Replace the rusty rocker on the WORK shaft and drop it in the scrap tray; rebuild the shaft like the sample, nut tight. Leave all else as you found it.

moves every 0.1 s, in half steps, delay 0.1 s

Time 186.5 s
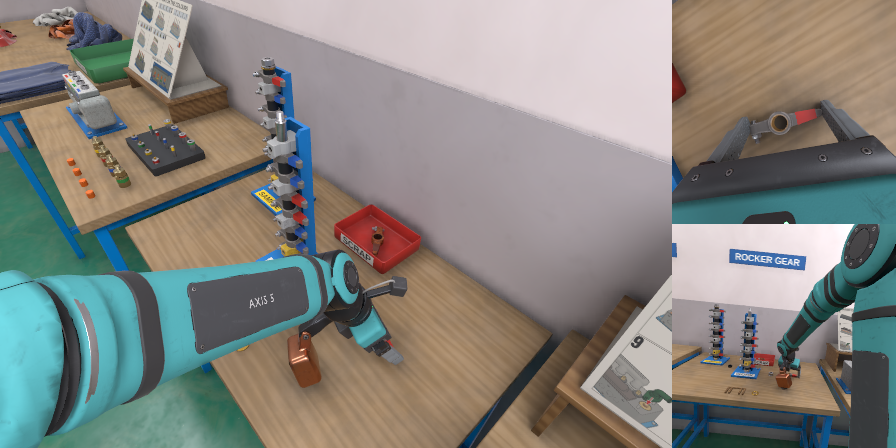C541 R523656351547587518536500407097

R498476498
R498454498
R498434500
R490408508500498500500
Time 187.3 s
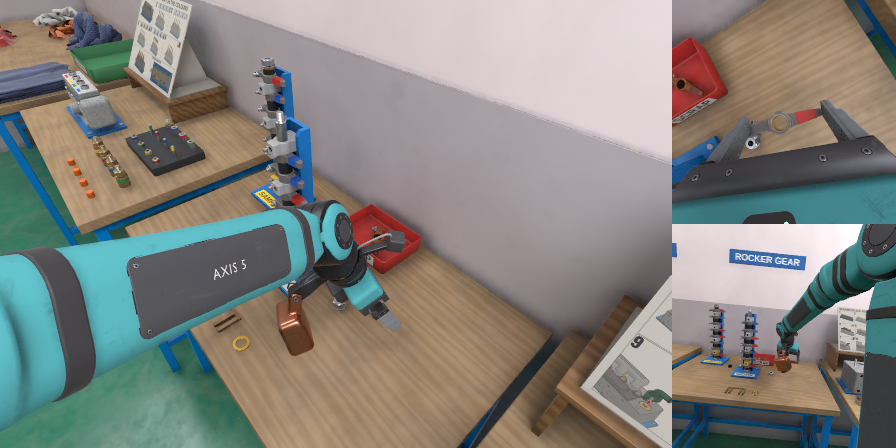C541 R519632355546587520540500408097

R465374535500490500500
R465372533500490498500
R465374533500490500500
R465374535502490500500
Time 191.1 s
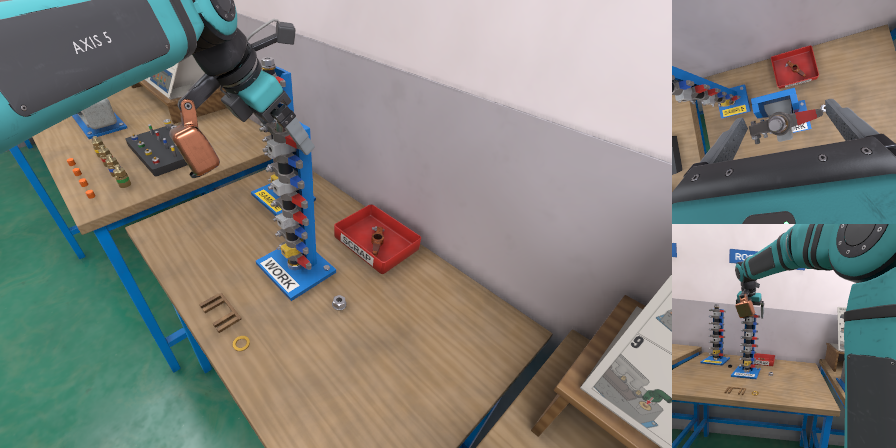C541 R479575396539587531563500422110

R457476462
R428484443
R410508442
R405542470
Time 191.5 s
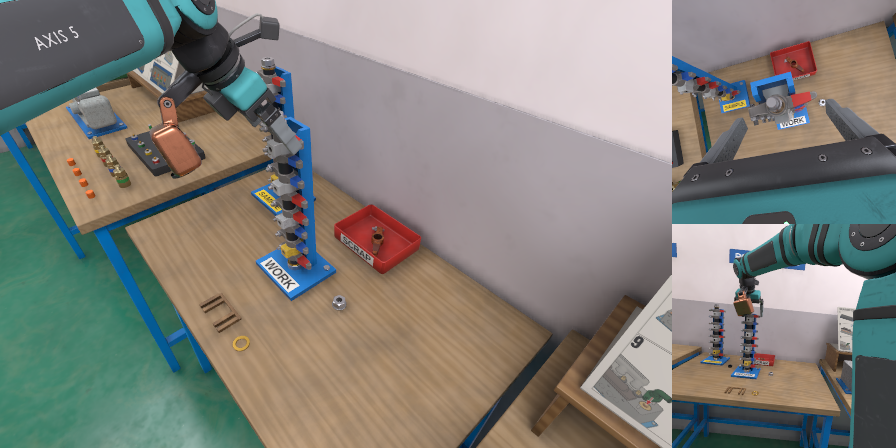C541 R473573391539587531563500422110

R414572511500500500490
R420592541
R426596551498498500481
R428594551500498502500
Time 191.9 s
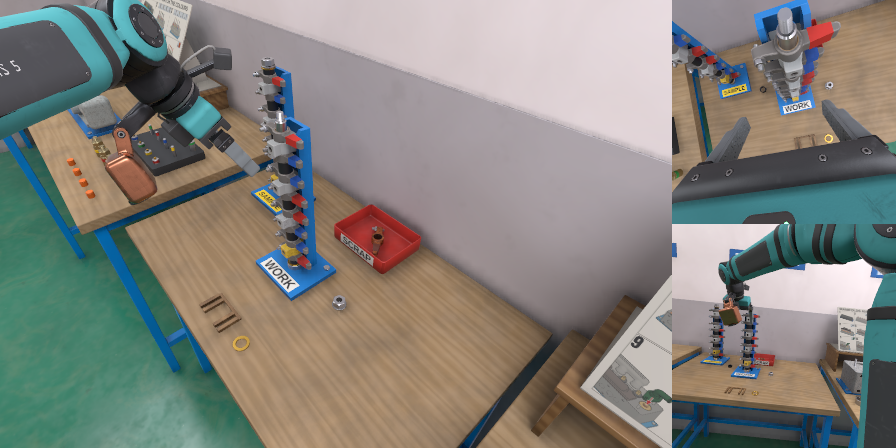C541 R457584390540586531562500422100

R438596554500498502491
R458604560
R483606565500498500489
R517602569
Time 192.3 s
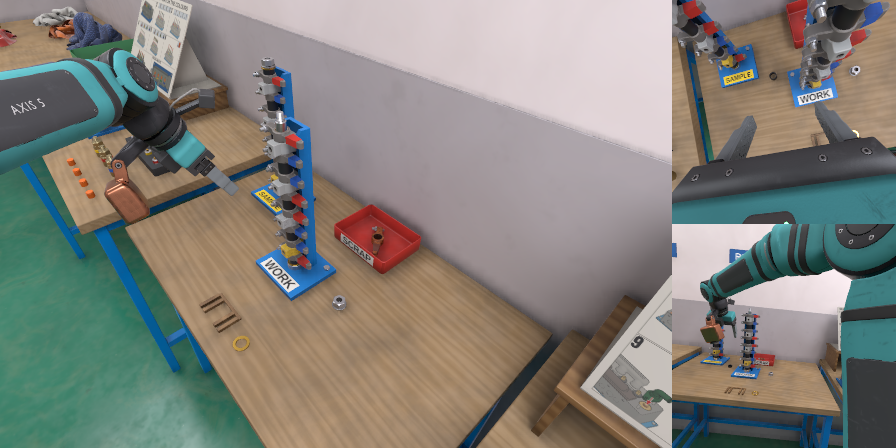C541 R445602401539587531563500422082

R543596568500498500491
R563588565
R574586563502498500491
R578582563
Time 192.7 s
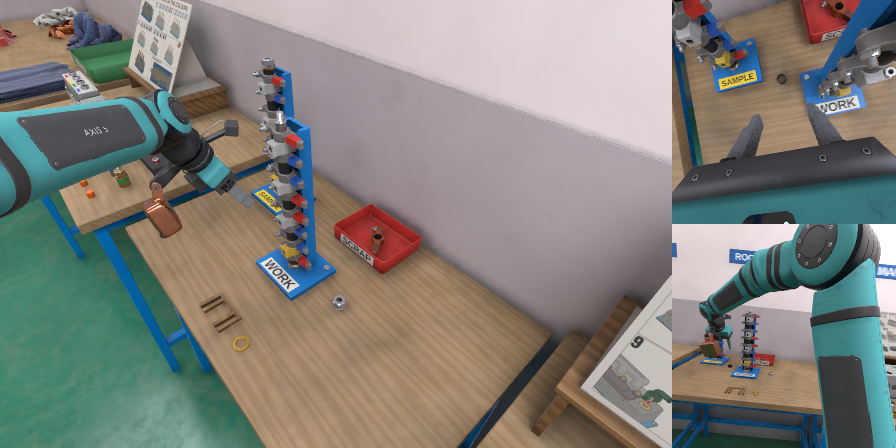C541 R453623415539587531563499423053

R578582561502498500491
R568582555
R556578544500500500494
R535564527
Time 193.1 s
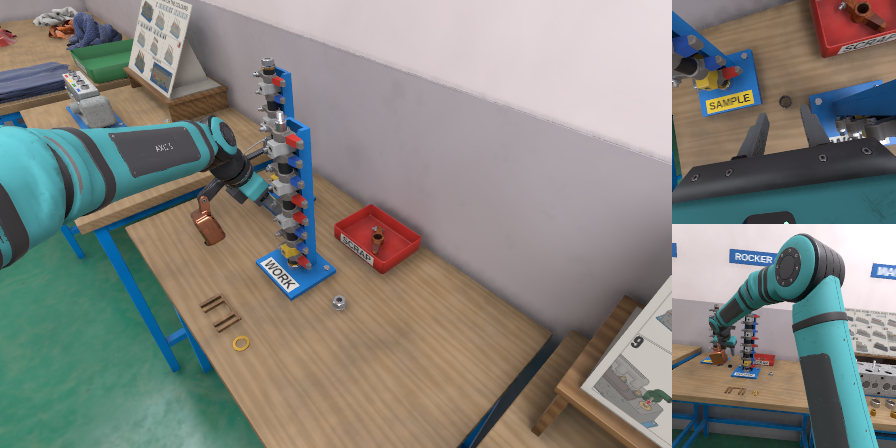C541 R466639426538587532564500423037

R518546513
R504524500
hold
hold
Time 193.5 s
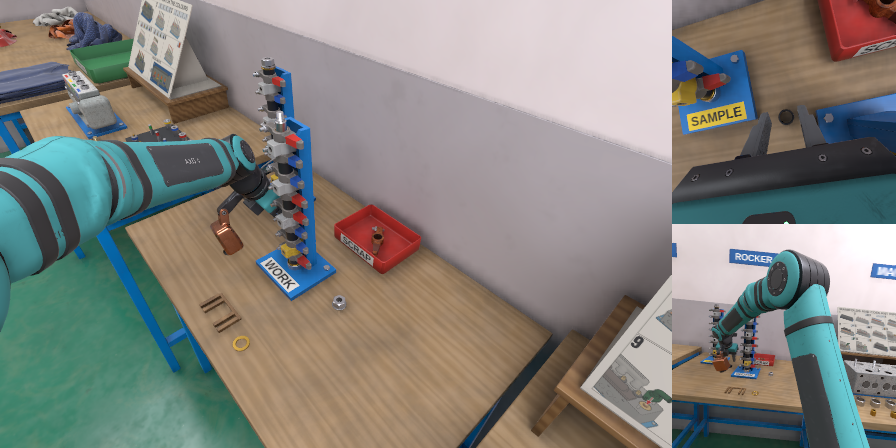C541 R470648429539587532564500423038

R498496498
hold
R498500498
R500514498
R500530498
R500538498500498500500
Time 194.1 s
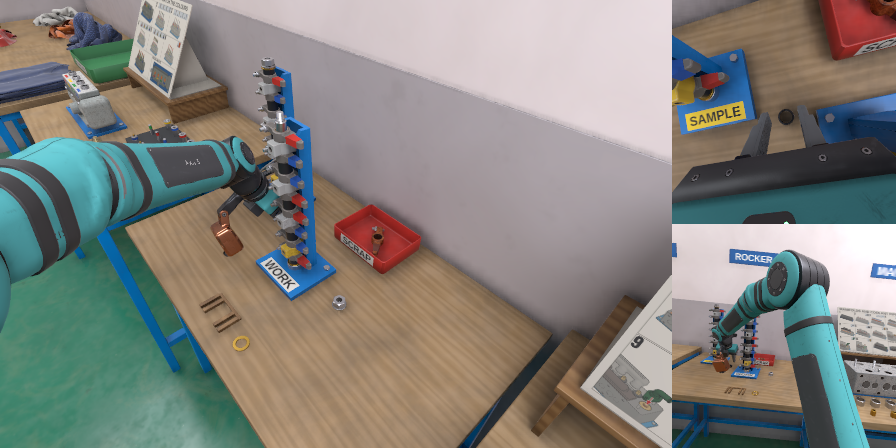C541 R469648429539587532564500423038

R498534498
R500522498
R500512498
R500504498
